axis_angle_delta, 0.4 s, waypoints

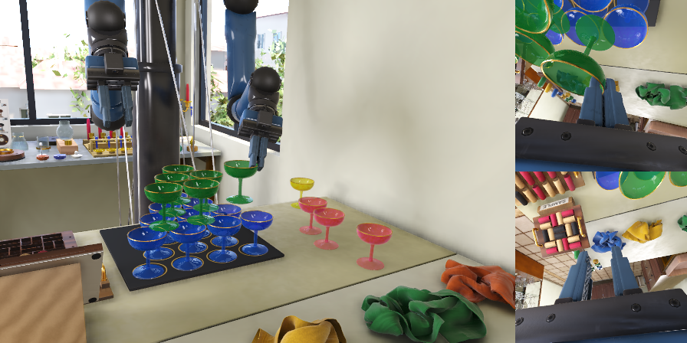R 499 -314 973, 54 -8 -84, 16 99 1, 28. L 546 -21 867, 45 -39 -80, 42 89 -19, 6. Base. Camera 1281 -541 1070, -79 56 -24, 57 82 4

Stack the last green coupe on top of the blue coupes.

right position: 0.0 0.0 0.0; rotation: 0.37 -0.38 -0.85 0.2
left position: -0.5 -0.6 -2.1; rotation: -0.75 0.17 0.64 0.2; gripper: 0.0
base: 0.0 0.0 0.0
